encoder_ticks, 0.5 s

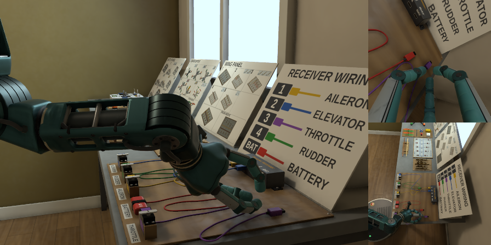R joints 31 3 90 45 -82 16, 530 -123 45, 82 -9 -56, 19 -89 42, 18, tips 0 -17 153, 15 9 153, -15 9 152. Torso joints 711. Camera 176 -621 301, 40 90 -20, 91 -41 -1
2403,2088,3074,2556,1111,2228,18,0,-17,153,15,9,153,-15,9,152,711

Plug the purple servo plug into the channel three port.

2367,2155,2927,2559,1212,2216,27,0,-22,153,18,11,153,-19,11,152,711
